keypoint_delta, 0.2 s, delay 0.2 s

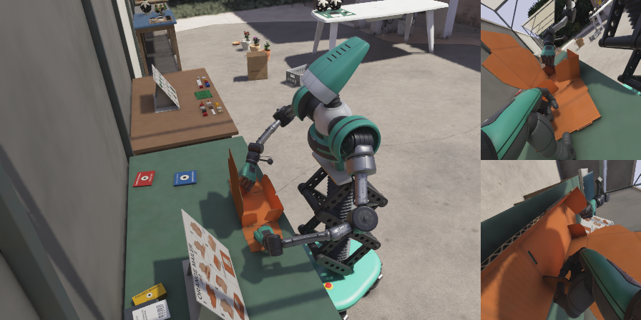R -81 1090 1473, -59 80 -13, 20 -2 -98, 0, tips 16 34 107, 20 48 106, 6 45 63, -10 43 56, -22 42 50. L 17 1112 1125, -8 94 33, 23 34 -91, 33, tips 19 -13 108, 16 -78 107, 6 -43 74, -10 -40 66, -21 -39 60. Base. Camera 1122, -4 53 85, 100 8 0

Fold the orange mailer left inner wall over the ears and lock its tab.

R500509500501501500501502500t504516489i504482485r500500500l500500500 L505499470481473581487448556t495495498m501500500r500500500l500500500 B500500500
